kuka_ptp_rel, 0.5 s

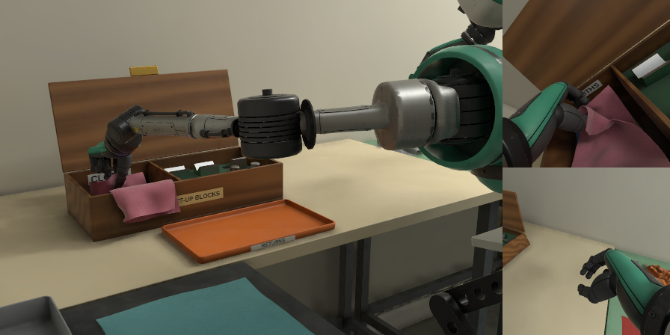R joints 117 80 -86 119 97 -60 52, 495 -210 242, 0 51 -86, 100 0 0, 18, tips 15 31 124, 24 63 125, 6 63 125, -10 41 66, -21 39 60. L joints 92 69 -89 54 113 -34 -27, 648 586 68, 26 0 -96, -96 -1 -26, 0, tips 16 -41 122, 23 -56 125, 6 -56 125, -10 -43 56, -22 -42 51. Torso joints 205. Base. Camera -514 946 434, 82 -50 -27, -52 -85 -1

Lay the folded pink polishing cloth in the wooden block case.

R: GRIP(18.1)
L: PTP_REL {A1 -1.43, A2 -0.19, A3 0.43, A4 -0.36, A5 0.99, A6 0.87, A7 -1.04}
L: SET_thumb({thumb_x -0.6, thumb_y 4.8, thumb_z 2.6})
L: SET_index({index_x 1.0, index_y -3.7, index_z 2.1})
L: SET_middle({middle_x 0.0, middle_y -3.5, middle_z 1.4})
L: SET_ring({ring_x 0.5, ring_y 0.6, ring_z 1.6})
